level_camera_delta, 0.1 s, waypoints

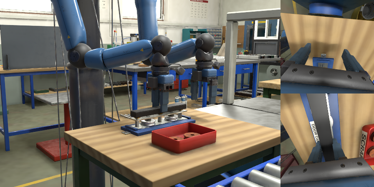R 72 241 1090, 0 100 0, 61 0 -79, 33. L 255 231 1215, 0 100 -1, 52 0 -85, 94. Base. Camera 1191, 0 17 99, 100 0 0

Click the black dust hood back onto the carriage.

R500508500499501500489 L500500500 B500500500
